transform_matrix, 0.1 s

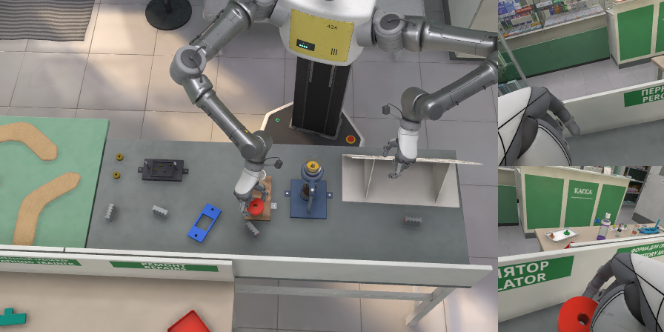R 721 -44 1020, 19 35 -92, 88 -47 0, 36, tips 13 15 127, 16 86 128, 7 49 68, -11 47 60. L 505 335 1149, 16 -31 -94, -88 -47 0, 38, tips 13 -13 128, 16 -89 129, 7 -47 80, -11 -43 71. Base. Camera 1432 208 2812, -42 -16 -89, -31 95 -2
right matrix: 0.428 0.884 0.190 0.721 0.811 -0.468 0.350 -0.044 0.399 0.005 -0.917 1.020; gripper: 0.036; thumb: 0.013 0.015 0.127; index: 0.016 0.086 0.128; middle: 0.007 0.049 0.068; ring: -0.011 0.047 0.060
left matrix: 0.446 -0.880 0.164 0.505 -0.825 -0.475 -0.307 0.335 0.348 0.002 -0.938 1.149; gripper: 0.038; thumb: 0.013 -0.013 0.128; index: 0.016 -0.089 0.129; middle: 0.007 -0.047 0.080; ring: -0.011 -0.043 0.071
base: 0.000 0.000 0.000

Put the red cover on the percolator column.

right matrix: 0.402 0.899 0.171 0.689 0.824 -0.437 0.361 -0.017 0.399 -0.004 -0.917 1.055; gripper: 0.021; thumb: 0.013 0.024 0.126; index: 0.017 0.077 0.127
left matrix: 0.446 -0.880 0.165 0.505 -0.825 -0.475 -0.306 0.335 0.348 0.001 -0.938 1.149; gripper: 0.039; middle: 0.007 -0.047 0.079
